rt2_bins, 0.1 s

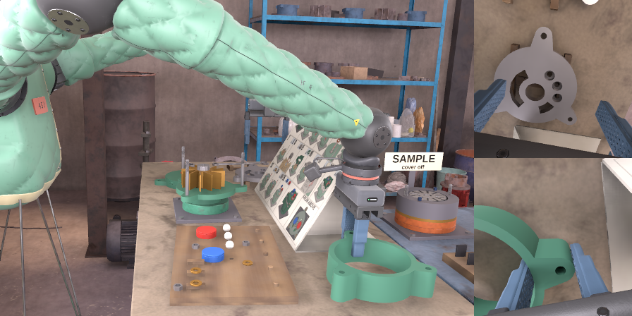R 823 -517 48, -1 5 -100, -5 100 5, 40. L 769 114 120, 0 1 -100, 100 1 0, 102. Camera 509 -1324 389, 12 97 -22, 99 -11 3

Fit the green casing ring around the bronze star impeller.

0 117 131 146 128 128 118 208 128 129 128 128 128 128 19
